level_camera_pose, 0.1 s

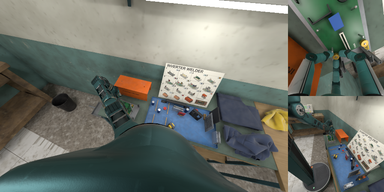R -254 715 429, -11 99 2, -98 -10 -17, 18, tips 0 -17 152, 15 9 152, -15 9 152. Base. Camera 754, 0 84 54, 100 0 0
R437679357489599502402490483018t500500500i500500500m500500500 B500500500

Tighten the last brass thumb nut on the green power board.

R436679357489599504401489502003t500505498i493496497m507496497
